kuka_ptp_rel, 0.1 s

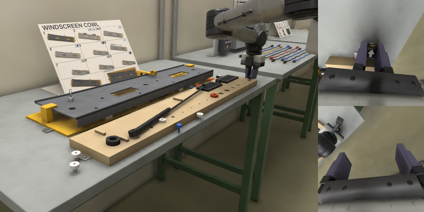R joints 88 40 -63 89 87 -115 48, 566 -256 319, 0 0 -100, 0 -100 0, 94. L joints 75 6 -97 74 78 -78 5, 537 -47 2, 0 0 -100, -91 -43 0, 19. Torso joints 371. Base. Camera -566 878 344, 87 -36 -34, -38 -93 2

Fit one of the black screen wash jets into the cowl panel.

L: PTP_REL {A1 0.99, A2 0.37, A3 0.62, A4 1.12, A5 0.60, A6 -1.05, A7 0.43}
L: GRIP(0.2)
